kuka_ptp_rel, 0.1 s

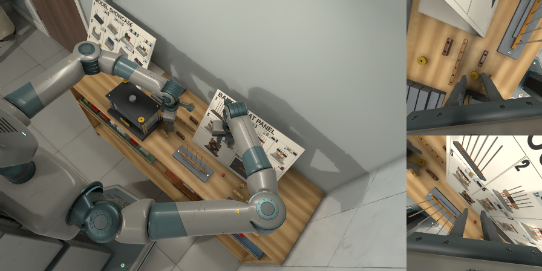R joints 108 61 -108 108 -83 85 16, 559 -387 139, 0 0 -100, 49 -87 0, 36. L joints 88 0 -96 85 -92 83 15, 564 -122 43, 0 0 -100, -94 -35 0, 44. Torso joints 630. Base. Camera 73 -467 1141, 42 15 -89, 50 -86 9

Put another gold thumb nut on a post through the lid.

L: PTP_REL {A1 -0.34, A2 0.01, A3 -0.25, A4 -0.02, A5 -0.32, A6 -0.27, A7 0.02}
